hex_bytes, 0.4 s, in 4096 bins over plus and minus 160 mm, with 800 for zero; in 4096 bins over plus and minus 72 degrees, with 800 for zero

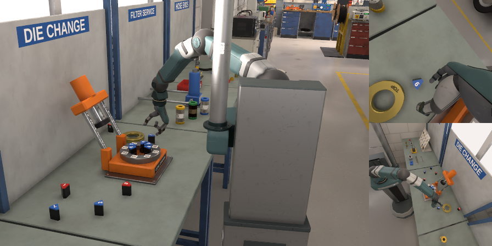R -140 665 1675, -63 77 10, 77 63 -6, 39, tips 15 10 124, 15 84 125, 7 43 74. Base. Camera 754, 1 35 94, 100 -3 0

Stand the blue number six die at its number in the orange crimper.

8EF80A84C7BC8BC949993800800800800800800800800800800800800
